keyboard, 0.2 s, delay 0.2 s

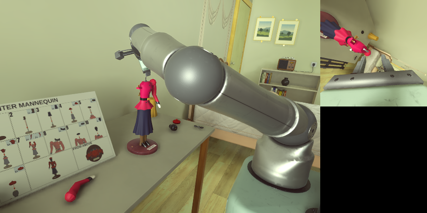R -54 103 884, 3 54 84, -39 -77 50, 46. Base. Camera 487, 2 29 96, 100 -7 0

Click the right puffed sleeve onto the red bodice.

> a5 s14 i6 q2 j5
